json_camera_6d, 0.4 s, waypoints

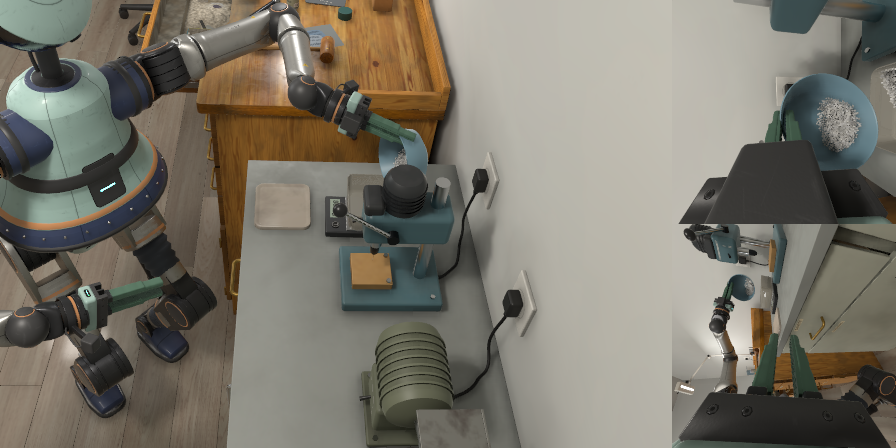R -341 121 1232, 79 -24 57, -23 74 63, 16. L 145 -170 1308, 91 41 -2, -29 69 67, 5. Camera 1075, 7 -67 -74
{"right": {"position": [-0.341, 0.121, 1.232], "rotation": [0.572, 0.627, -0.529, -0.233, 0.742, 0.628], "gripper": 0.016}, "left": {"position": [0.145, -0.170, 1.308], "rotation": [-0.288, 0.601, -0.745, -0.290, 0.687, 0.666], "gripper": 0.005}}

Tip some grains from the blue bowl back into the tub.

{"right": {"position": [-0.341, 0.121, 1.232], "rotation": [0.572, 0.627, -0.529, -0.233, 0.742, 0.628], "gripper": 0.016}, "left": {"position": [0.130, -0.164, 1.307], "rotation": [-0.311, 0.651, -0.692, -0.187, 0.672, 0.716], "gripper": 0.000}}
